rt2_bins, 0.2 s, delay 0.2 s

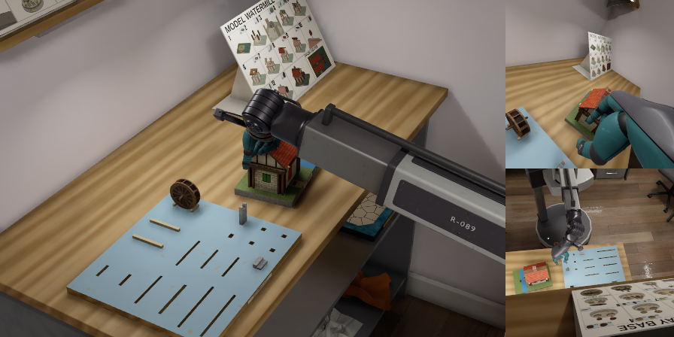R 704 -298 1021, 24 -1 -97, -3 -100 0, 13, tips 15 25 122, 15 70 123, 6 36 86, -8 32 78, -18 32 70. Base. Camera 345 1084 1954, 20 -80 -56, -97 -24 -2

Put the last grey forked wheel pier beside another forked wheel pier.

0 129 137 108 128 129 112 219 128 128 128 128 128 128 128 128 128 128 128 128 128 128 128 128 128 128
